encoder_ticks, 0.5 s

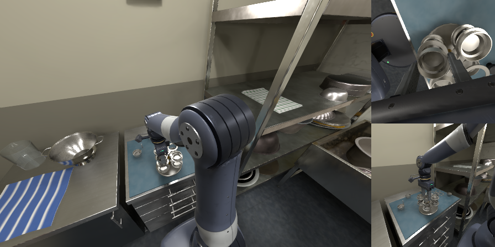R joints -13 19 96 0 66 102, 432 83 153, -1 0 -100, 100 1 -1, 53. Torso joints 502. Base. Camera 21 121 671, 73 -30 -61, -38 -93 0
1905,2261,3135,2047,2801,3210,53,502,0,0,2048

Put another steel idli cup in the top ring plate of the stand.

1904,2278,3154,2048,2764,3212,44,502,0,0,2048
